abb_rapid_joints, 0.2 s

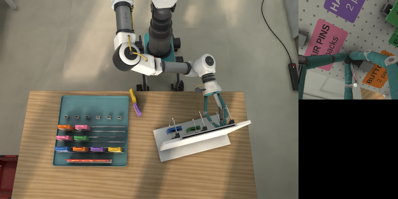R joints 90 6 -115 96 -4 -84 -63, 740 168 166, 98 12 -14, -15 3 -99, 10, tips 0 -9 198, 9 5 199, -12 8 199. Torso joints 270. Base. Camera 890 -166 1139, -30 3 -95, 10 100 0
MoveAbsJ [90.1,6.3,-115.3,96.3,-3.8,-83.5,-62.9], vmax, fine, tool0;
g_MoveTo 9.9;
Set_thumb [0.0,-9.4,198.1];
Set_index [9.1,5.0,199.5];
Set_middle [-12.0,7.6,199.0];
Set_torso [270.0];
Set_base [0.0,0.0,0.0];

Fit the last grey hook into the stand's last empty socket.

MoveAbsJ [91.1,6.2,-114.0,96.7,1.2,-82.3,-66.3], vmax, fine, tool0;
g_MoveTo 6.0;
Set_thumb [0.0,-6.3,197.1];
Set_index [-12.8,0.9,191.4];
Set_middle [9.0,2.5,191.0];
Set_base [0.1,-0.1,0.0];
